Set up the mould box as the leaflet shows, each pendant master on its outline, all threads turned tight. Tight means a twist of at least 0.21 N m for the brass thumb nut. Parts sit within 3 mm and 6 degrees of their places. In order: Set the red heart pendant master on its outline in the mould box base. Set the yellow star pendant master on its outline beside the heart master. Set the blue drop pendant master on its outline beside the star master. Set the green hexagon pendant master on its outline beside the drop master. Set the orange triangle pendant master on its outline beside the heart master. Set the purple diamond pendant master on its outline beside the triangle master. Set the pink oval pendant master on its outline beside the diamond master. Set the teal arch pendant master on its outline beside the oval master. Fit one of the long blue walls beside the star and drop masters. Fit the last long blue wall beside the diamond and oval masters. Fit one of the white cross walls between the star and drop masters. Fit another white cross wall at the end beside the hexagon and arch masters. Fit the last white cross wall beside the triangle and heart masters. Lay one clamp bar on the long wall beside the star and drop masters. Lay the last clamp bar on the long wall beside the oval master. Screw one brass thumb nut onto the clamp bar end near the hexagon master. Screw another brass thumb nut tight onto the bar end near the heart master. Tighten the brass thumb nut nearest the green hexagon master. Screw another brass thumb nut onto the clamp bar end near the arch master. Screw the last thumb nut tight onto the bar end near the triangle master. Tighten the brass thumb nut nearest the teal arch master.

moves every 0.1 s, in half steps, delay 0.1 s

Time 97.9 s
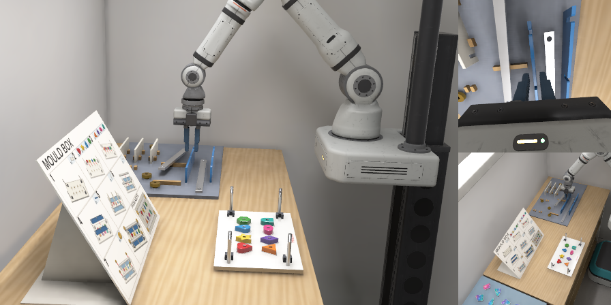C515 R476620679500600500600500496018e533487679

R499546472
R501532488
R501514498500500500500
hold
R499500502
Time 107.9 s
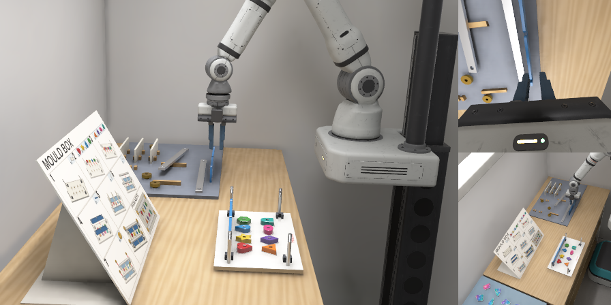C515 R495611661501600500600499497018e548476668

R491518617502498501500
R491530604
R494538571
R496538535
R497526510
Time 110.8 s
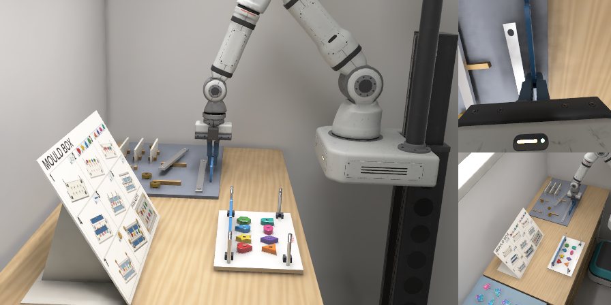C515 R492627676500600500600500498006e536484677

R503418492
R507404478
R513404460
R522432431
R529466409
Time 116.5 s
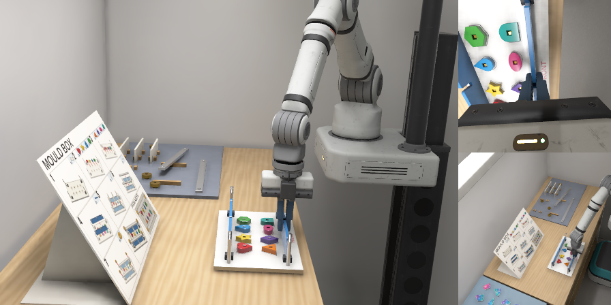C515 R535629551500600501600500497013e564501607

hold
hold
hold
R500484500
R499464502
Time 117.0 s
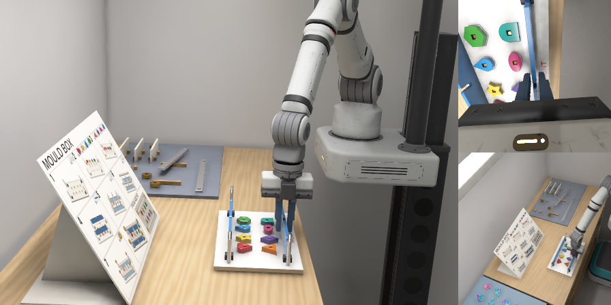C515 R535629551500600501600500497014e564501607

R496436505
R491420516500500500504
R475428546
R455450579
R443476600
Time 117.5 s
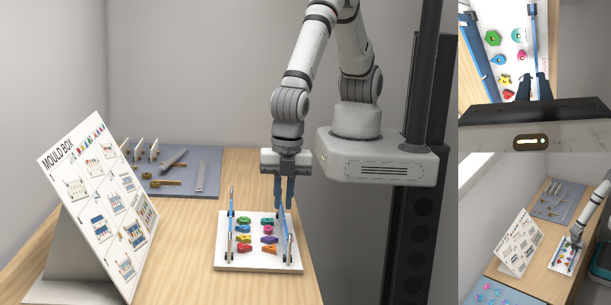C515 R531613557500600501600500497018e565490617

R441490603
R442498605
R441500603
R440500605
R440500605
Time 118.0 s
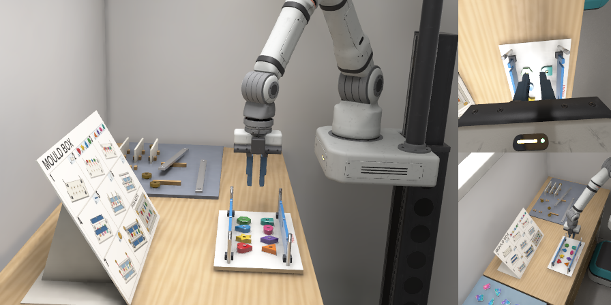C515 R518611579500600500600500497018e559485629

R442498605
R441498603
R441500603
R440500605
R441500606
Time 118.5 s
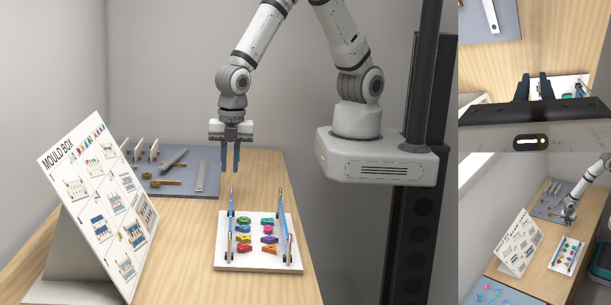C515 R501611608501600500600499498018e550481644

R441500606
R441500603
R441500603
R441498603
R442500605
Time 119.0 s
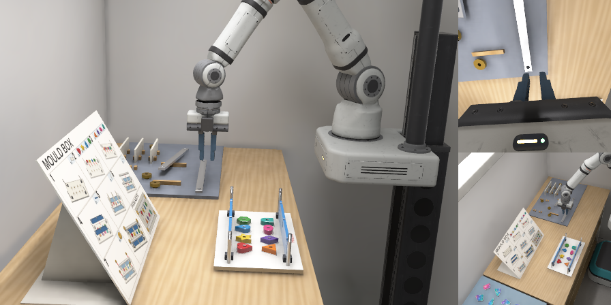C515 R487611631501600500600499498018e544482655

R440500605
R440500605
R440498605
R442500605
R441500603
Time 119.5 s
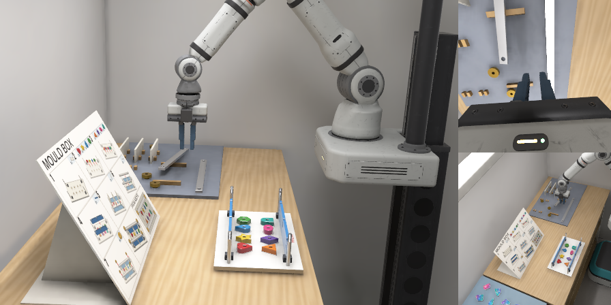C515 R472611657501600500600499497018e536485667

R441500603
R441500603
R441500603
R441502603
R441506603
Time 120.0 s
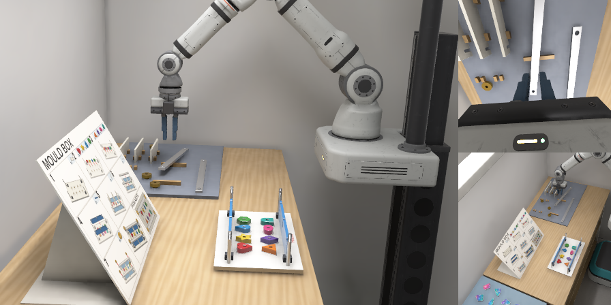C515 R457611683501600500600499497018e528492680

R445518599
R450530588
R467538560
R484536531
R497524508
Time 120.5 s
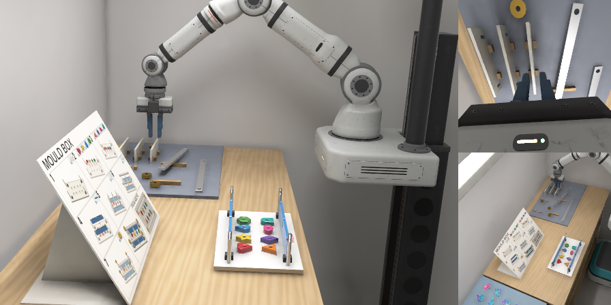C515 R444617705501600500600499497018e519504692

hold
hold
hold
hold
hold
R501510506
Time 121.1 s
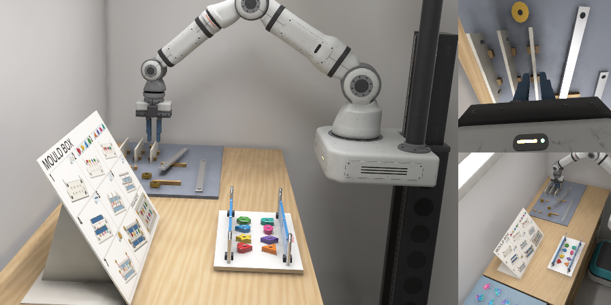C515 R444620706501600501600499497018e518506693

R500522510
R501536508
R501542506
R502536501
R500522500
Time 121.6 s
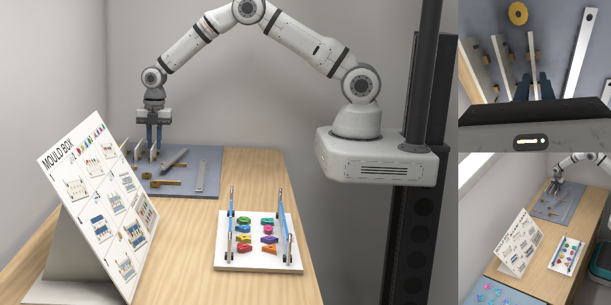C515 R444628707501600500600499497018e515511694

R500508500
hold
hold
R500500500500500500482
hold
hold
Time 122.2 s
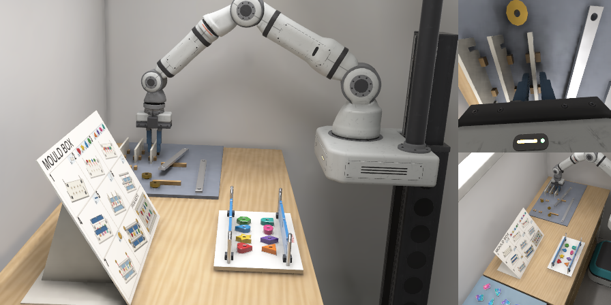C515 R444629707501600500600499497018e515511694

hold
hold
hold
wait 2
R500484500
R501464498
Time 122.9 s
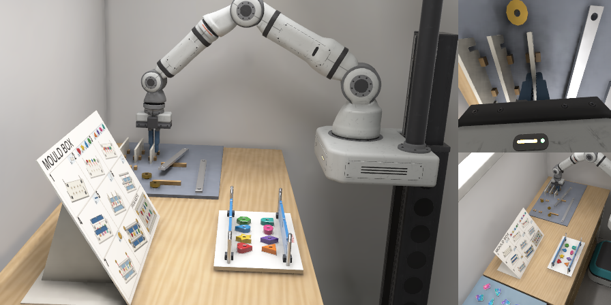C515 R444629707501600501600499497005e515511694

R504438491
R510420480
R522418454500502500500
R535430428500506500500
R545452406500512500500
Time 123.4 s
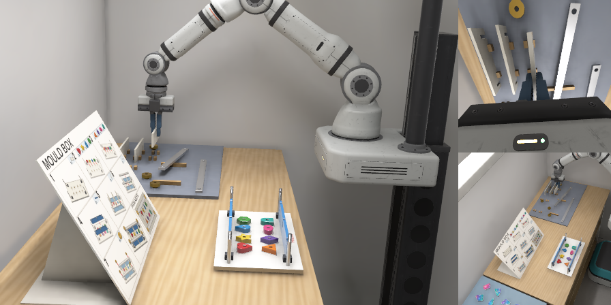C515 R447613702500600501600500496005e521502691

R548468398498518499500
R550482395498524499500
R550490395498528499500
R549496394500534500500
R549498394500536500500
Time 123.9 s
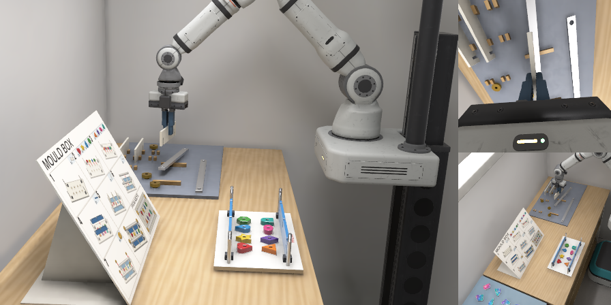C515 R459607676500600501598500478005e531489678

R550500395498538499500
R552498393498538499500
R552498393498538499500
R550498392500538500500
R549500394500538500500
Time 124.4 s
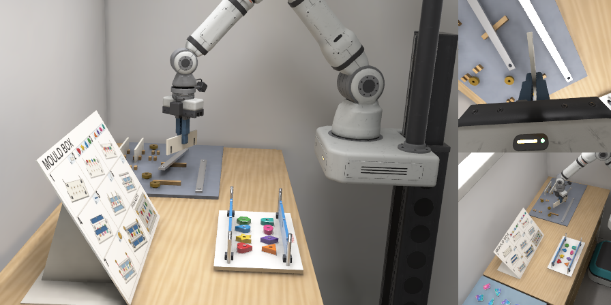C515 R472606650500600501585500448005e538484666

R549500394498538499500
R550500395498538499500
R552500393498538499500
R552500393500538500500
R549498394500538500500
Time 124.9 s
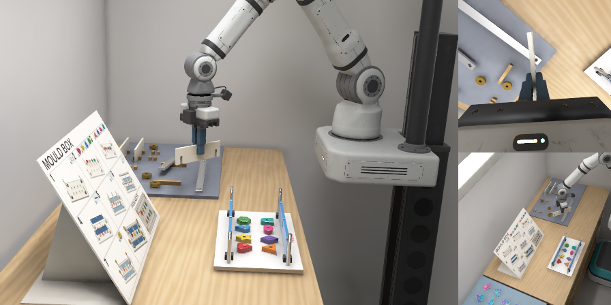C515 R486607621500600501561501421005e545482650

R549498394500540500500
R550500395498540499500
R552500393497538500500
R549500394497538500500
R549498394500538500500
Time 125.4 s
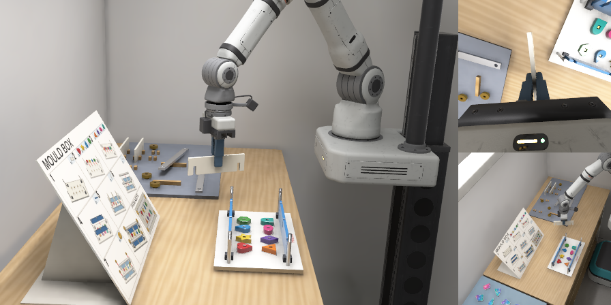C515 R497606597500600501535501406005e550483640

R550500395500538500500
R552500393500534500500
R552500393498532499500
R549500394498526499500
R548506395498520499500
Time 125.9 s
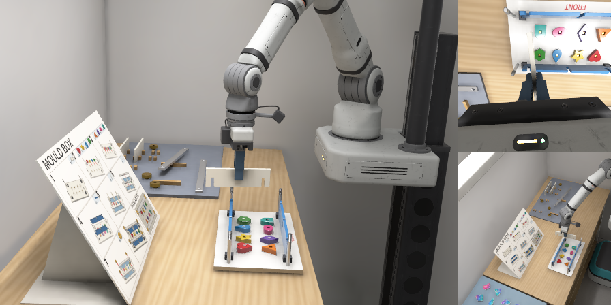C515 R511607568500600501503501400005e557489624

R545522401499512502500
R540536415499508502500
R526544447
R511538476498500499500
R502524497
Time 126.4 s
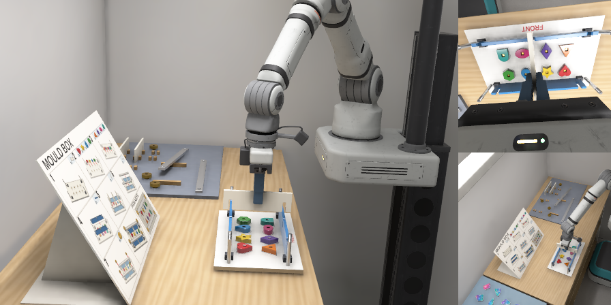C515 R519615551500600501497501400005e559498612

hold
hold
hold
R499502502
R500506500
R500510500
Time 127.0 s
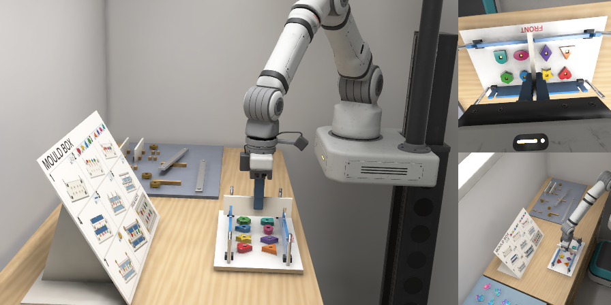C515 R519616551500600501497501400005e559499612

R500510500
R500512500
R500514500
R500518500
R500518500
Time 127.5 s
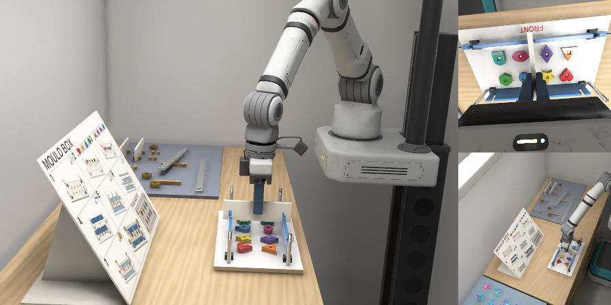C515 R519619551500600501497501400005e558500611

R502516501
R502514501
R500510500
R500508500
R500504500
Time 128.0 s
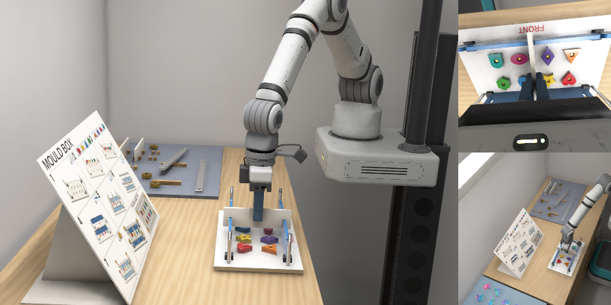C515 R520623551500600501497501400005e557502610

hold
R500500500
hold
hold
R500506500
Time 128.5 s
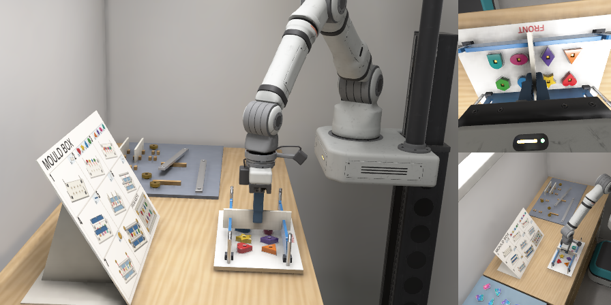C515 R520624551500600501497501400005e557503609

R500514500
R500520500
R500518500
R500514500
R500510500500502500510
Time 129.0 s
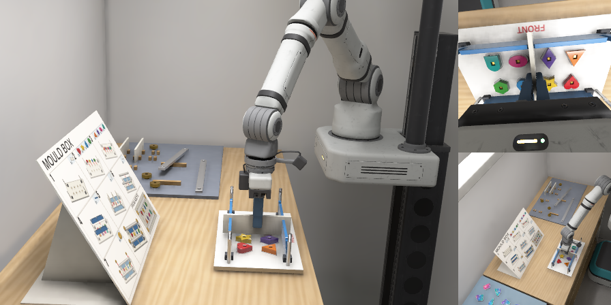C515 R520627551500600501497501400005e556504608

R500506500500502500509
R500502500500500500500
hold
hold
hold
R500484500
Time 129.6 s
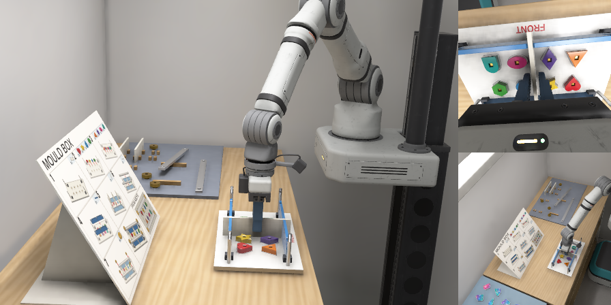C515 R520629551500600501497501400014e556505608

R499464502
R498436506
R492420517500500500504
R473428548500504500500
R456452580500506500500
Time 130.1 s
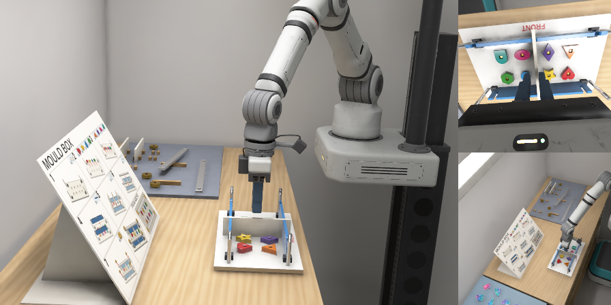C515 R518616553500600500497500400018e558499612

R445476601500512500500
R442490605500518500500
R443498607500524500500
R443500607502528501500
R443500607503534500500
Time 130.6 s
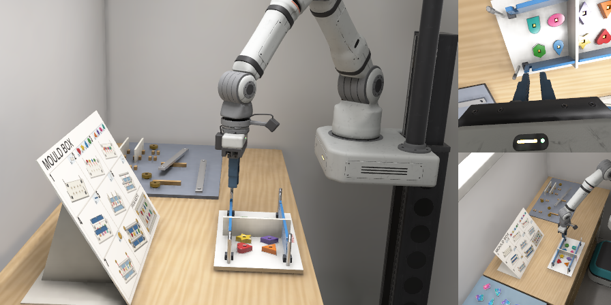C515 R503611580500600500480500402018e552489629

R442500605503536500500
R442500605500538500500
R441498606500538500500
R443498607500538500500
R444500606502536501500
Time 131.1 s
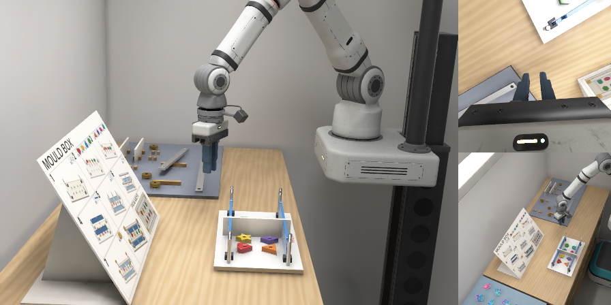C515 R490611604501600500453500412018e546487640

R442500605502536501500
R442500605502538501500
R441500606500538500500
R443500607500538500500
R441500606500536500500
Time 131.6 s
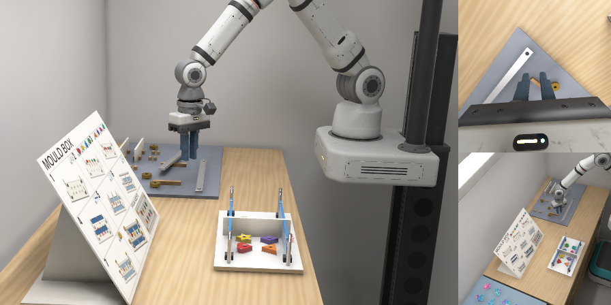C515 R474611633501600500425500434018e537487655

R442500605502536501500
R442500605502536501500
R444498606502538501500
R443500607500538500500
R444500606500538500500
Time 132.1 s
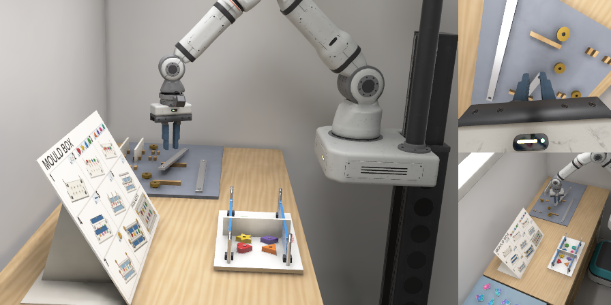C515 R459611659501600500408500461018e529491668

R442500605500538500500
R442498605502536501500
R441500606502534501500
R443500607502532501500
R443502607500526500500
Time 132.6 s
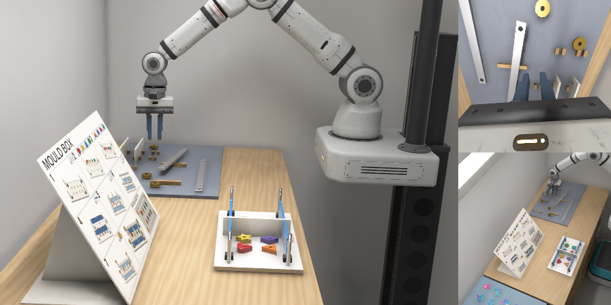C515 R446611682501600500401501488018e523498679

R445506604500520500500
R446518600500514500500
R450530588502508501500
R467538560502504501500
R484538531
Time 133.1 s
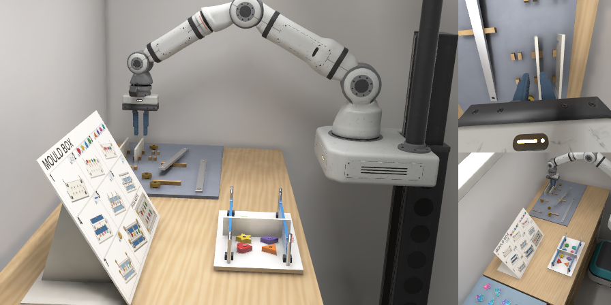C515 R432616707501600500400501502018e514512692

R497522508
R499508502
hold
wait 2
R502510494
R503522490
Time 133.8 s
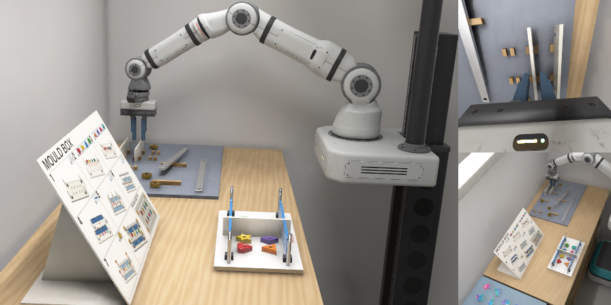C515 R431620709500600500400500503018e512517694

R503536490
R501542496
R501536498
R500522500
R500508500
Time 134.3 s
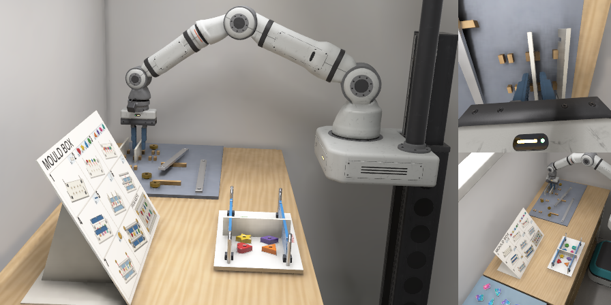C515 R431628707500600500400500503018e510521694

hold
hold
R500498500500500500482
hold
hold
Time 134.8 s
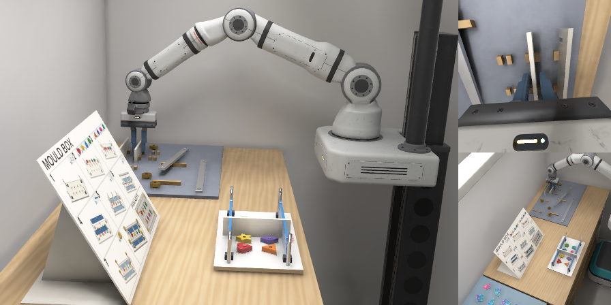C515 R431629707500600500400500503010e510522694

hold
hold
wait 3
R502484501
R503464500
R504434495
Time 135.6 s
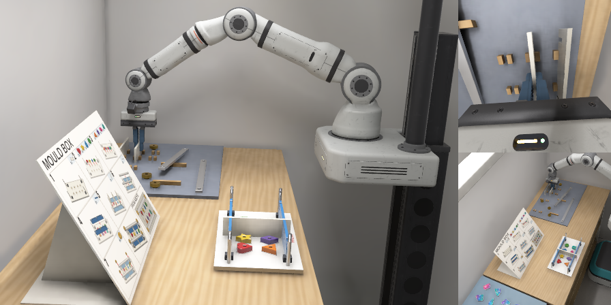C515 R431627707500600500400500503005e510521694

R508416486
R522410464500498500500
R539422442501494498500
R555448419501488498500
R562474406500482500500
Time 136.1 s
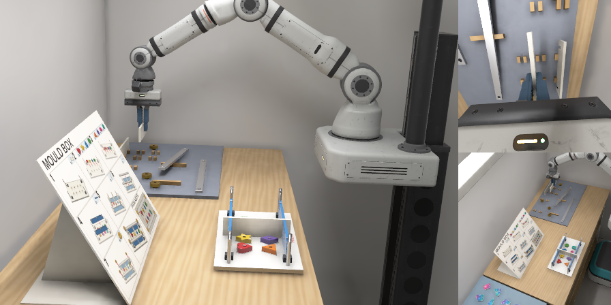C515 R437608699500600501400500500005e517507690

R565492401498474499500
R565496401498466499500
R566500404498462499500
R566500404500460500500
R565500406500460500500
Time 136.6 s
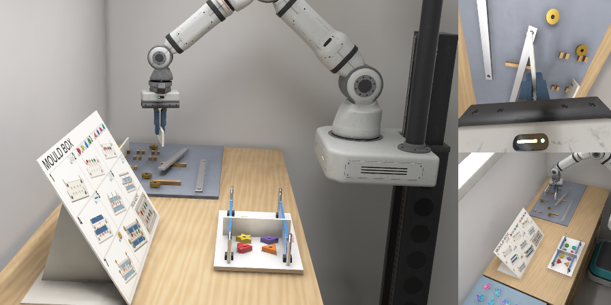C515 R455607673500600501404500471005e529491675

R563498405500460500500
R563498405498460499500
R563498405500460497500
R563500405500460497500
R563500405500460500500
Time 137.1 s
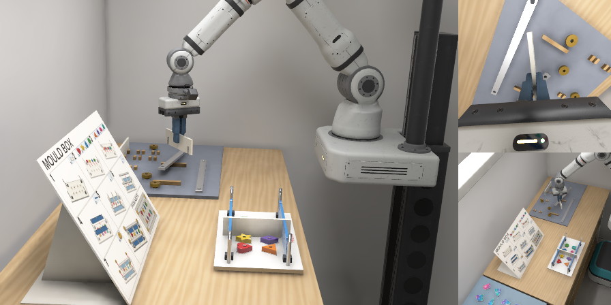C515 R471606649501600501420501440005e538484664

R565500406500460500500
R565498406500460500500
R563498405498460499500
R560498405498458499500
R562500406498458499500
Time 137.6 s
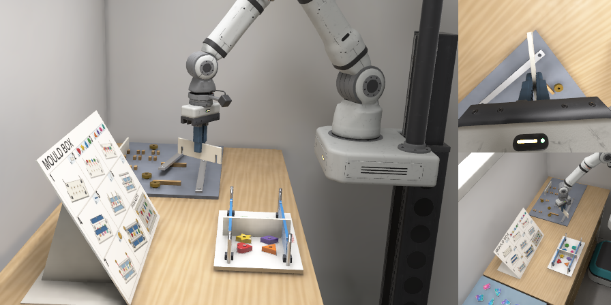C515 R487606626500600501446501416005e546481653

R565500406500460500500
R565500406500460500500
R563498405498460499500
R563498405498462499500
R564500403498464499500
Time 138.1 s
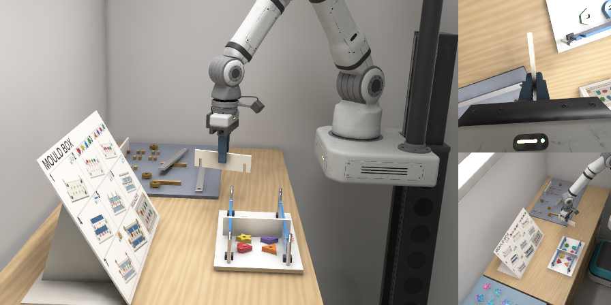C515 R501606605500600501475501403005e553480644

R565502401500470500500
R565506401500476500500
R562520409498484499500
R552536422498490499500
R532544452
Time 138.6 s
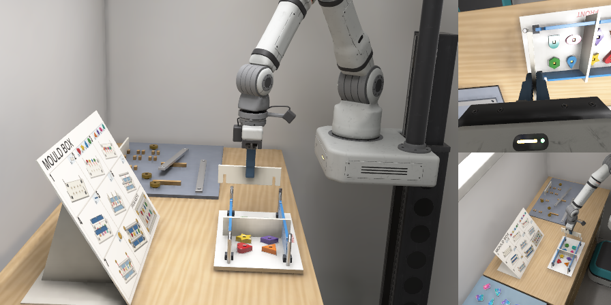C515 R517609582500600501496501400005e560482632

R513540477
R502524497
hold
hold
hold
